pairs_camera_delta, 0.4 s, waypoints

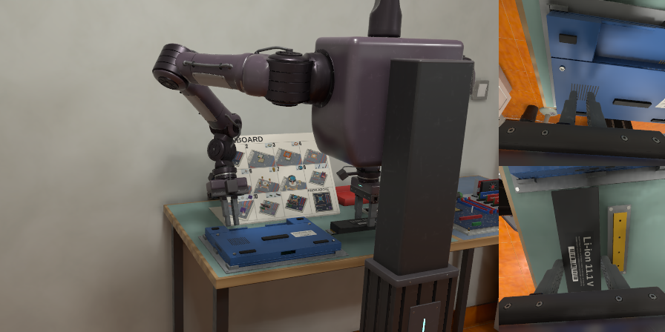R 349 160 1523, -2 97 24, -37 -23 90, 57. L -49 158 1422, 15 98 -16, 92 -7 39, 14. Base. Camera 570, 2 -97 -24

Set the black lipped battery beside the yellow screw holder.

R: position x=+2 y=+29 z=+8 rotation rx=+0.0 ry=+0.1 rz=-0.1 grip=-10 | L: position x=-15 y=+1 z=+0 rotation rx=+2.5 ry=+35.1 rz=+5.6 | base forward=+0 left=+0 turn_left=+0.0
